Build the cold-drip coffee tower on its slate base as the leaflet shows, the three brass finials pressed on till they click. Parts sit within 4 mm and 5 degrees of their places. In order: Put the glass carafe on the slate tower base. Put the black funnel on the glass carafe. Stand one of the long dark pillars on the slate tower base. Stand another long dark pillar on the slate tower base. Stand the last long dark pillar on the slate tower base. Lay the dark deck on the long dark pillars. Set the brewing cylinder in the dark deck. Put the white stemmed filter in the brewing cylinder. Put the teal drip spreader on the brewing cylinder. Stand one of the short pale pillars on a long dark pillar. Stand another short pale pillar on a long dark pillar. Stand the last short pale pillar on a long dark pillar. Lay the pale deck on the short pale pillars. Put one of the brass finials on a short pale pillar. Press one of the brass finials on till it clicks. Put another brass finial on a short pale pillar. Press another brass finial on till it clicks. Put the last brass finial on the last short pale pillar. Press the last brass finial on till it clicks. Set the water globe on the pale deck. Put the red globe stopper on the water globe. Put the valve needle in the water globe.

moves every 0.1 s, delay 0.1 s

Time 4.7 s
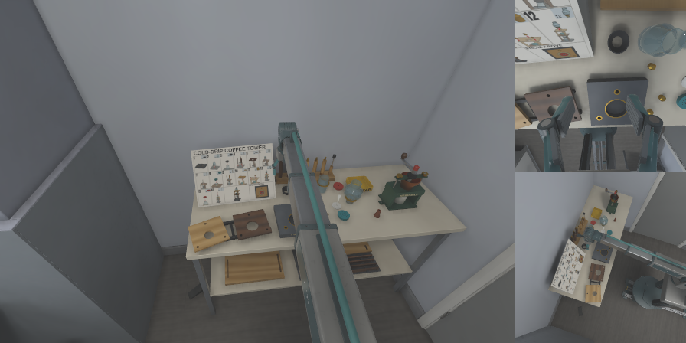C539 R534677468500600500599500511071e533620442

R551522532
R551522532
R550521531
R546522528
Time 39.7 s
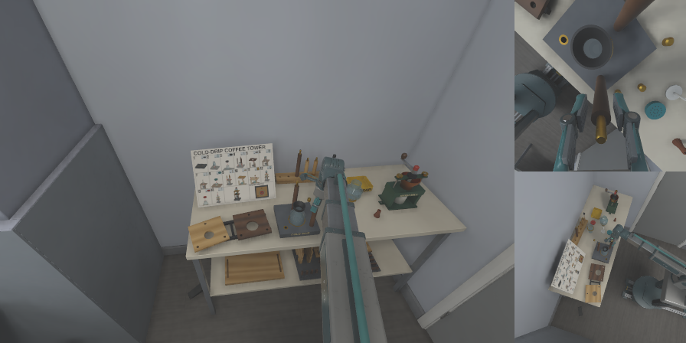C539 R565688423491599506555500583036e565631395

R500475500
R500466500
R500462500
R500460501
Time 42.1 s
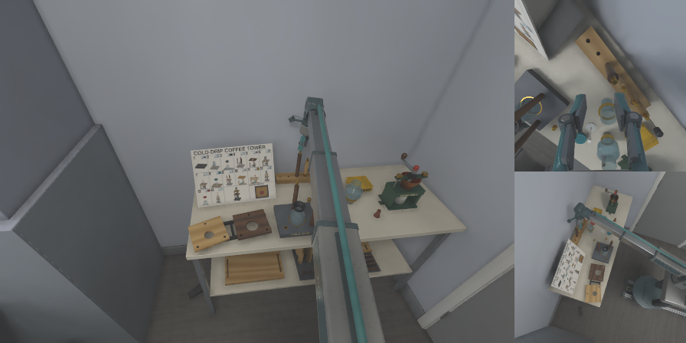C539 R560664508491599505555500583039e562610480

R500514510
R500509503
hold
hold
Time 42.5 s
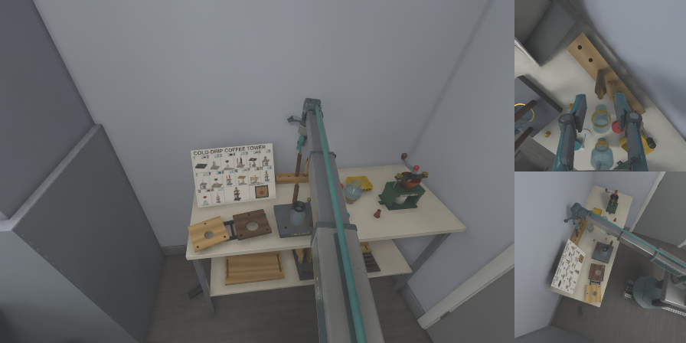C539 R559669513491599506555500583039e562614485

hold
hold
R500509500
R500519500
R500529500
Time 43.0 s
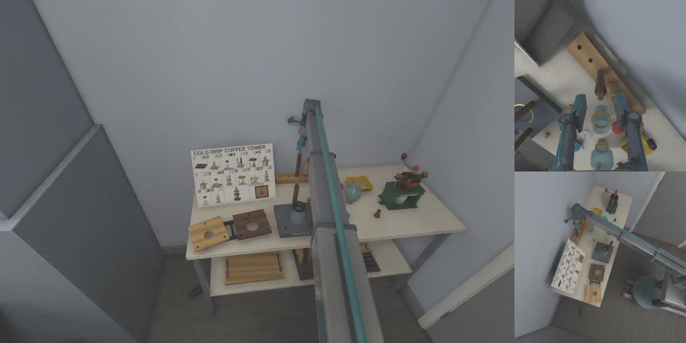C539 R559670513491599506555500583039e562614485

R500533500
R500535500
R500533500
R500527500
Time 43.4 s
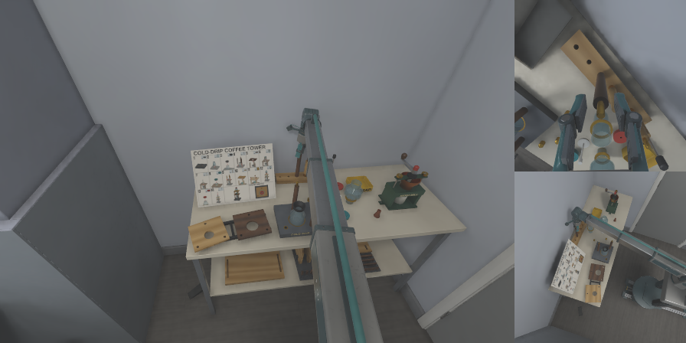C539 R559682513491599506555500583039e562625485

R500520500
R500511500
hold
hold
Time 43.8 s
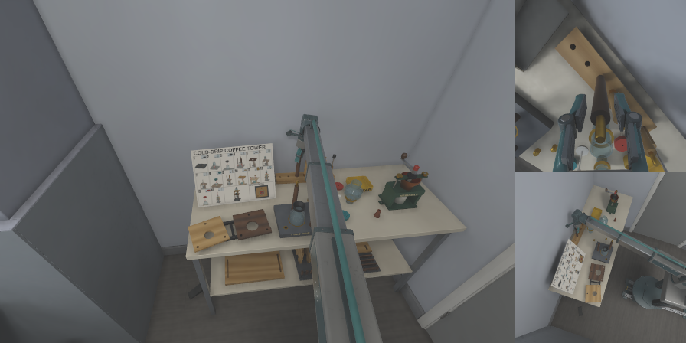C539 R559689513491599506555500583039e562632485

R500500500500500500472
hold
hold
hold
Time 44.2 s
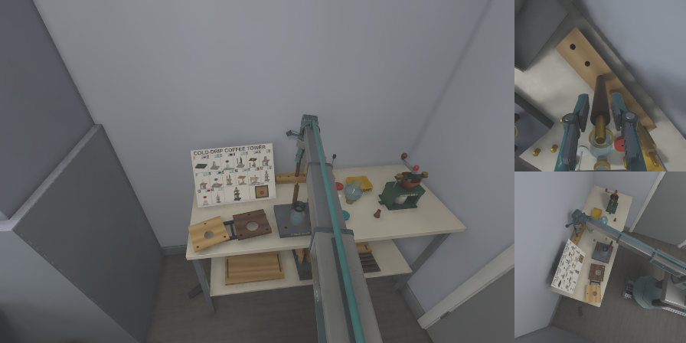C539 R559689513491599506555500583026e562632485

hold
hold
R500498500
R500491500
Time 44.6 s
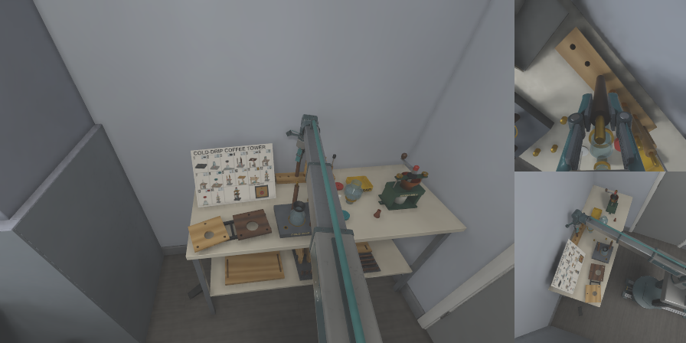C539 R559689513491599506555500583020e562632485

R500482500
R499472498
R496467496
R490468488
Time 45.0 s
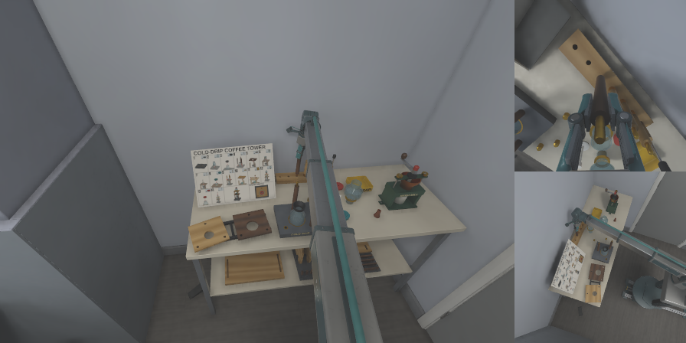C539 R559682513491599506555500583020e562627485

R482474479
R472485468
R464496459
R459503453
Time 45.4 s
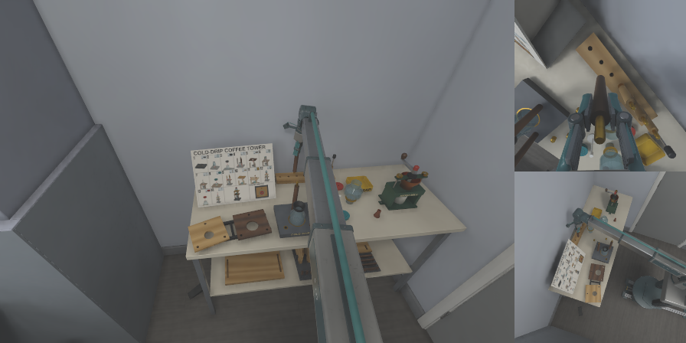C539 R552674505491599506555500583020e557619478

R459504450
R461504447
R466502444
R471500441
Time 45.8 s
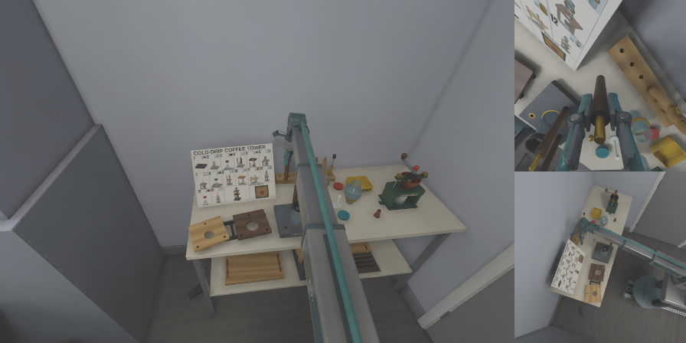C539 R538675487492599506555500583020e543620461

R477497439
R484494438
R490492437
R497490436
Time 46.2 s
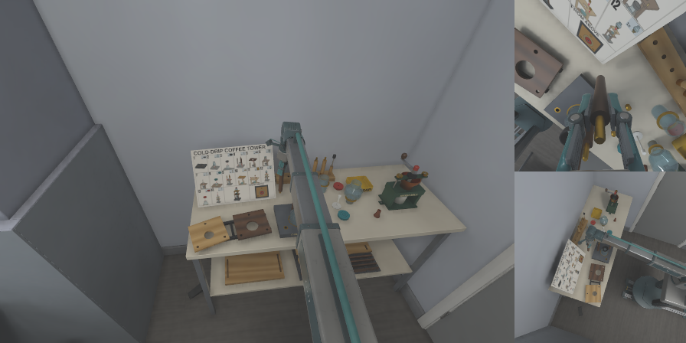C539 R530675468492599506555500583020e536619439

R503488436
R507487436
R509488437
R509493440
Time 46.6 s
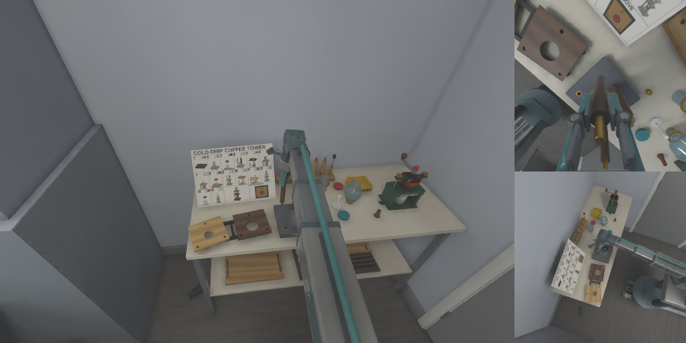C539 R531670442491599506555500583020e536616416

R508501444
R506516455
R505529468
R503532482
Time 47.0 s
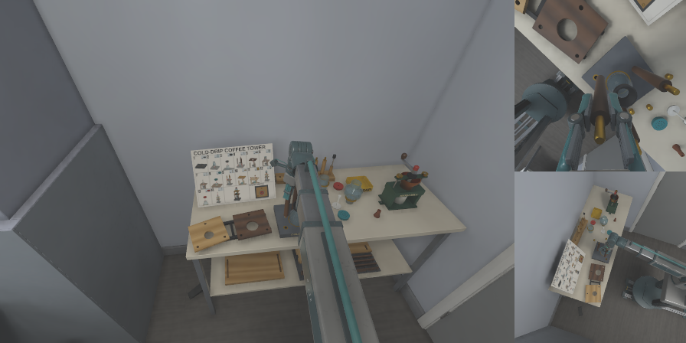C539 R533672423491599506555500583020e538616396

R502527492
R500516497
hold
hold
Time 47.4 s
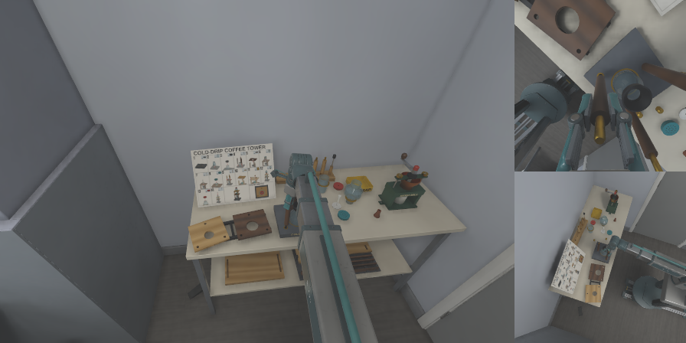C539 R534681420491599506555500583020e539625391

hold
R500500500
R500502500
R500505500
R500506500
R500506500
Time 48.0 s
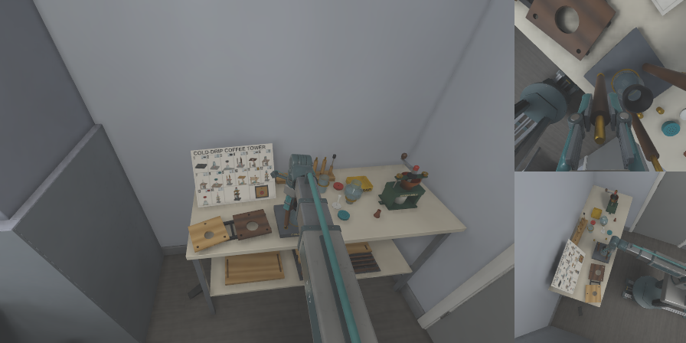C539 R534682420491599506555500583020e539626391

R500506500
R500507500
R500507500
R500507500
